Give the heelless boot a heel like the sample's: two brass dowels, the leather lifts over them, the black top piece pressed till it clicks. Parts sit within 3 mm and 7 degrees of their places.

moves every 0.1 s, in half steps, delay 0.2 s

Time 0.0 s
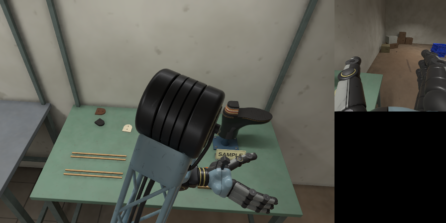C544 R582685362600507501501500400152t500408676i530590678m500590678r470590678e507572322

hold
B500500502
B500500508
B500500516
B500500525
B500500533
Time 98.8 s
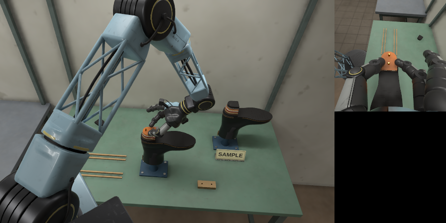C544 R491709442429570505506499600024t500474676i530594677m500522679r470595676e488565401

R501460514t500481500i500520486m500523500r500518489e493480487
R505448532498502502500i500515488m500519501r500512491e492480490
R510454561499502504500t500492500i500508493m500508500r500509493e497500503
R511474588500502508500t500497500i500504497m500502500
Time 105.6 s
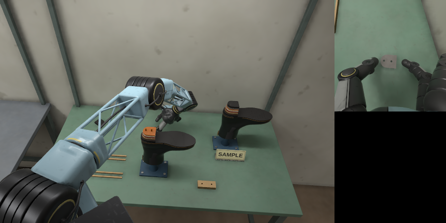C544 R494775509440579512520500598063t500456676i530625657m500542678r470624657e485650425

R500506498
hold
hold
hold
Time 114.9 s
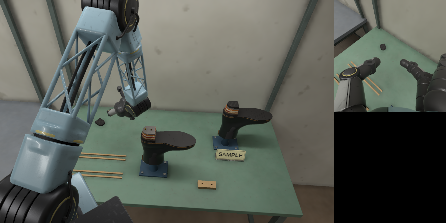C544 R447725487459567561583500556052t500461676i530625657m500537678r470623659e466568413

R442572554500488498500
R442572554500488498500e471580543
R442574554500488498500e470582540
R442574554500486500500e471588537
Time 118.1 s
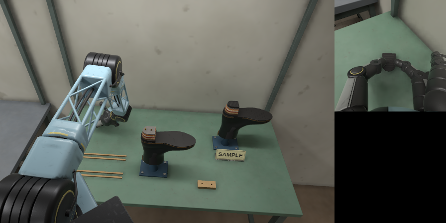C544 R411781521444569545562499578019t500477676i530607670m500520678r470611668e448631436

R500500500
R500490500
R500478498498502502500i500496502r500492505
R503460493500512502500
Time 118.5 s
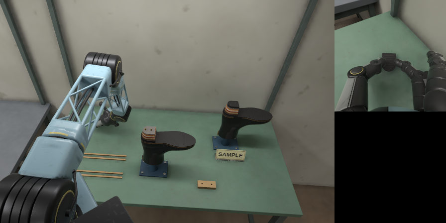C544 R411780521444569545562499578019t500477676i530601674m500520678r470607671e448630436

R510444488500522502500e529434491
R515436476501528504500i500498501r500498501e536422486
R520434469501530504500e519418485
R519434465503532503500
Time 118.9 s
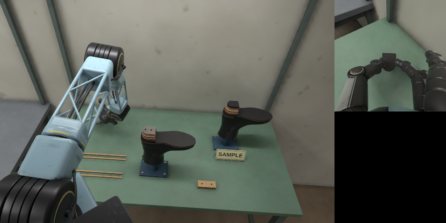C544 R412772519449568552571500571019t500477676i530598675m500520678r470601674e451622435

R521432465502534502500
R526434461502534502500
R528432461505536503500
R530432459505538503500e445426482
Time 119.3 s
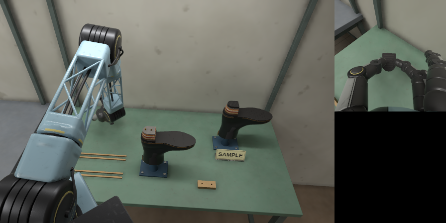C544 R418756510463566565587500549019t500477676i530597676m500520678r470600674e449600431

R528432459504540501500e440428479
R526434459504540499500e443432476
R526438459504538499500e445438475
R526440461504538501500e443444474
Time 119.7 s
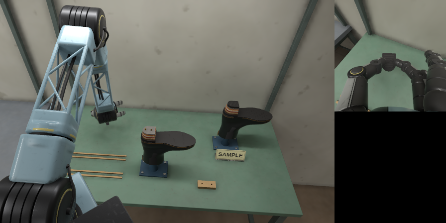C544 R424743503480564574597500526019t500477676i530597676m500520678r470600674e441588428

R525442464504540499500e443448474
R523444466504540499500e442450472
R523446466504540499500
R523452466504540499500
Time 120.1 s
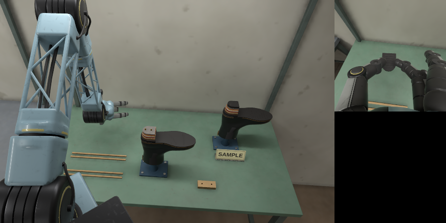C544 R430731494501562578600500498019t500477676i530597676m500520678r470600674e431575422

R522454469502540498500
R522456469502540498500
R522458470502540500500
R524462470500540500500
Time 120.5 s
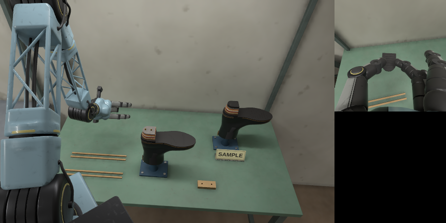C544 R437719485526561575594500467019t500477676i530597676m500520678r470600674e417563414

R524462472500540500500
R524466472500540500500
R526468472500540500500
R529472473498540500500
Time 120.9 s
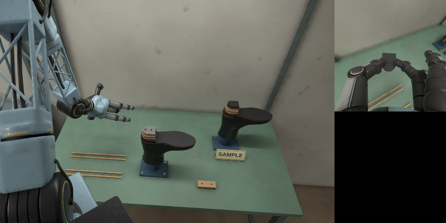C544 R442713479544561566583501444019t500477676i530597676m500520678r470600674e412558409

R531472475498540500500
R533474474496540501500
R535478472497540503500
R537480473498540502500
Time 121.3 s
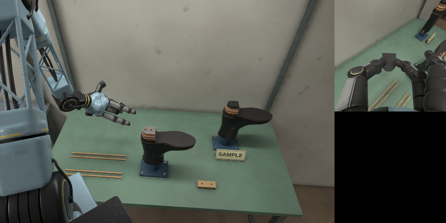C544 R449707471560563550564500423019t500477676i530597676m500520678r470600674e407553404

R539482473499540504500
R539482473497538505500
R543484472497538505500
R547486471499540504500
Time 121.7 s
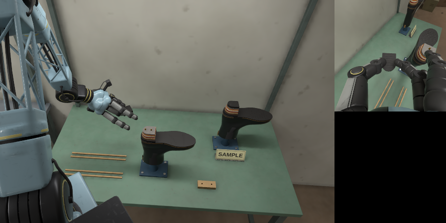C544 R457703464569566530540500408019t500477676i530597676m500520678r470600674e408550402

R546490469499540504500
R544492470499536504500
R540494468499532504500
R533498474500526502500
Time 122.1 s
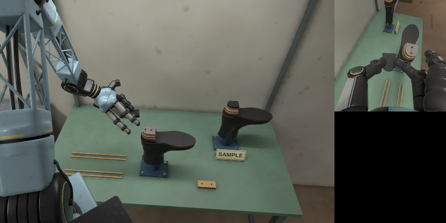C544 R467700456572569507509500400019t500477676i530597676m500520678r470600674e417548402

R524500480500520500500
R515502486500512500500
hold
hold
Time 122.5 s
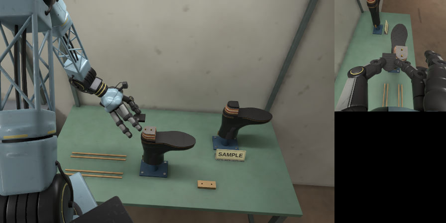C544 R473700451572570496495500400019t500477676i530597676m500520678r470600674e421548403

hold
R523502476498502500500
R545504453500506500500
R552506447500506500500
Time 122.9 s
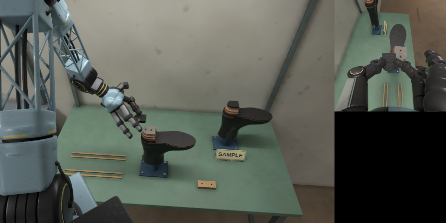C544 R473700451572570496494500400019t500477676i530597676m500520678r470600674e422548403

R540506458500504500500
R523508474
R513508485500502500500
R506512492
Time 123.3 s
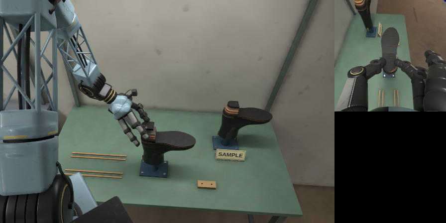C544 R483702440571570493491500400019t500477676i530597676m500520678r470600674e425547402

R502516498
R498512500
hold
hold
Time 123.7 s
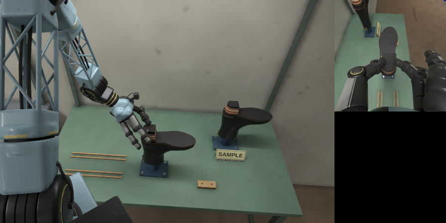C544 R484704440571570493490500401019t500477676i530597676m500519678r470600674e425549403

R500500500500496500500
R500502500500492500500
R500508500500492500500
R502514500
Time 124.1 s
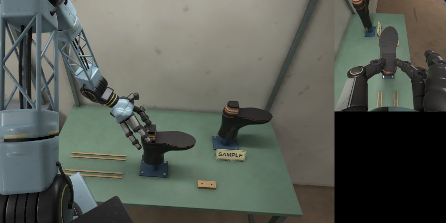C544 R484705440572570494492500400019t500477676i530597676m500520678r470600674e425549403

R502518502
R504520501
hold
hold
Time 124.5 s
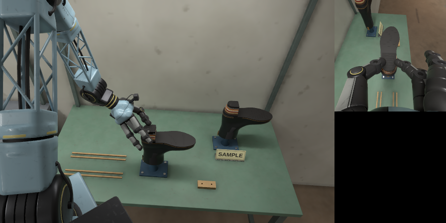C544 R484705440572569496494500400020t500477676i530597676m500520678r470600674e424549404

R500510502
R500504500
R500500500
R500498500
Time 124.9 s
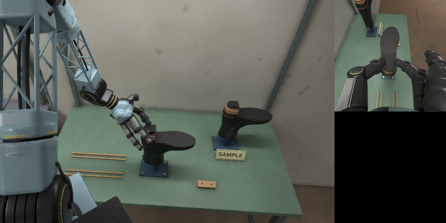C544 R484705440572569496494501400020t500476676i530597676m500520678r470600674e423550404

R500496500
hold
hold
R500498500t500517493i500502499m500474487r500501499
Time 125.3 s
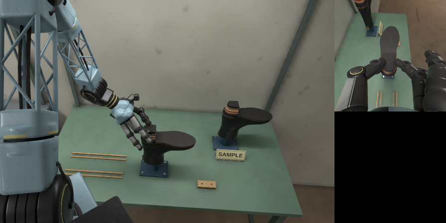C544 R484705440572570496494500400020t500476676i530597676m500520678r470600674e424549403

Rt500501498i500513493m500493496r500511493
R498494500t500482500i500517490m500517500r500520487
R498486500t500477500i500522484m500525500r500520486
R494470501t500478501i500516488m500526501r500513490
R488452501i500511491m500514500r500506495
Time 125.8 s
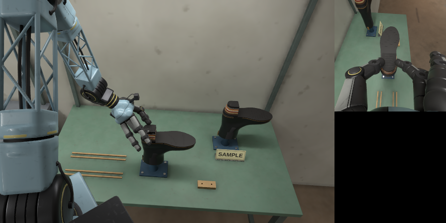C544 R484704440572570496494500400034t500469675i530611668m500527677r470615665e424549403

R474432502t500494500m500505500r500504496
R459420501i500501499m500501500
R445420502r500503497
R437428502r500503497
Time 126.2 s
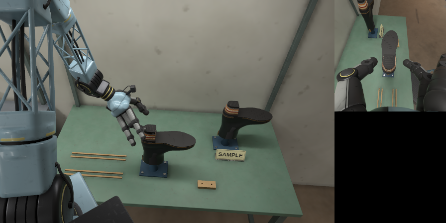C544 R480693440572570496494500400070t500453676i530625657m500546678r470622659e424542396

R446446504
R460464503
R480484502
R492494502r500503497
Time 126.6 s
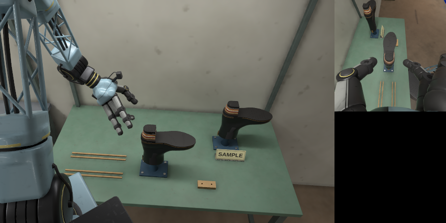C544 R468679440572570496494500400070t500452676i530624657m500546678r470621661e422532384

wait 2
Rr500503497
hold
Rr500503497
Rr500503497
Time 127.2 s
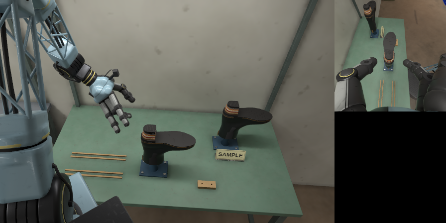C544 R466678441572570496494500400070t500452676i530624657m500546678r470618662e422531383

Rr500503497
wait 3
Rr500506495
hold
hold
Rr500505496
Rr500505496
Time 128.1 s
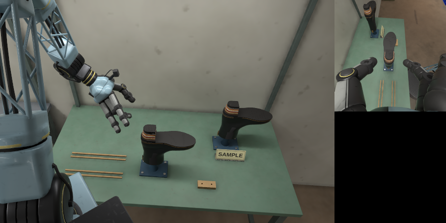C544 R466678441572570496494500400070t500452676i530624657m500546678r470618663e422531383

Rr500505496
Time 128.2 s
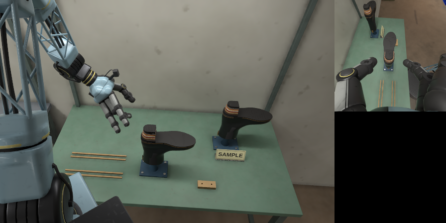C544 R466678441572570496494500400070t500452676i530624657m500546678r470618663e422531383

Rr500504496
hold
Rr500503497
hold
Rr500505496
hold
Rr500502498
done
